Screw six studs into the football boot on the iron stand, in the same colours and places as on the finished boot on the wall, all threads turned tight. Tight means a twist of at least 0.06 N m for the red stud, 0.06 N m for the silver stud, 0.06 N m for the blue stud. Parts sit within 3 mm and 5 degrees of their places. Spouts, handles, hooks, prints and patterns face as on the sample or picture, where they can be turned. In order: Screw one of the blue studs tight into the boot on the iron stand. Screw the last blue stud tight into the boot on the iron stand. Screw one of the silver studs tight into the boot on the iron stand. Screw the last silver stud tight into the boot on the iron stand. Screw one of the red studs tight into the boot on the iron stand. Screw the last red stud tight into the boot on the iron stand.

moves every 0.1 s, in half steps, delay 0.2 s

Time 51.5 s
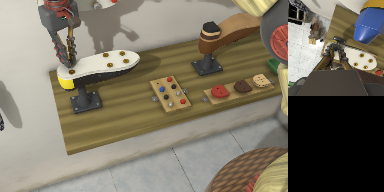C547 R448653424500600500585500553015e519535363

hold
hold
hold
hold
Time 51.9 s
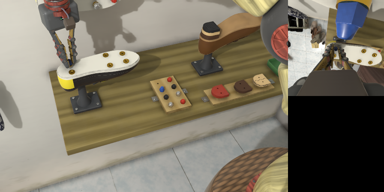C547 R448653424500600500582500557014e519535363

R502496498500518502500
R502496498500538502500
R502496498500560500500
R502496498500574500500
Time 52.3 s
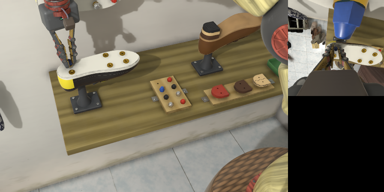C547 R448653424500600500586500550014e519535363

R502496498500572502500
R502498498500558502500
R502498500500534500500
hold
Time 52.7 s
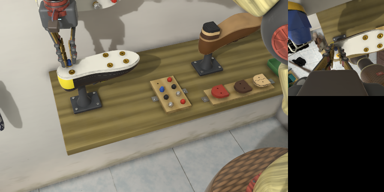C547 R448653424500600500600500501014e519535362

hold
hold
R504498501500500502510
R504498501500500502509
hold
